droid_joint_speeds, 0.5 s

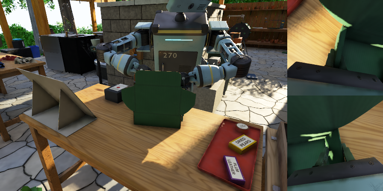R joints 103 39 -98 108 47 -73 75, 551 -181 57, 47 -6 -88, 2 -100 8, 43. L joints 96 17 -96 94 45 -77 86, 543 33 22, 44 1 -90, 2 -100 0, 9. Torso joints 423. Base. Camera 1334 -2 511, -89 -18 -42, -19 98 -1

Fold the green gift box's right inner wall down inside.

[-0.05, 0.03, -0.03, -0.04, -0.07, 0.04, -0.03, 0.77, 0.00, 0.00, 0.00, 0.00, 0.00, 0.00, 0.00, 0.94, 0.000, 0.000, 0.000, 0.000]
